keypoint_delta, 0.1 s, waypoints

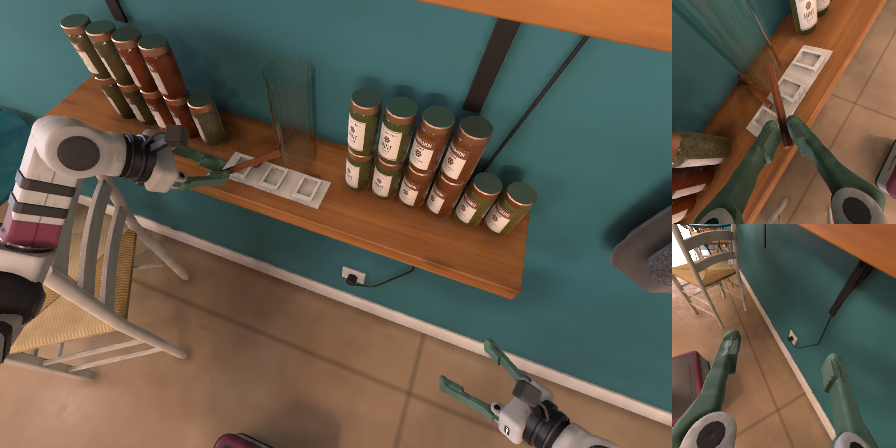R 239 646 104, -52 50 70, 83 9 55, 100. L -200 476 395, 63 67 39, 41 14 -90, 10. Camera 1479, 1 86 52, 100 -1 0

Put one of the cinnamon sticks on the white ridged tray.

R499500500 L531502546508504448531501444
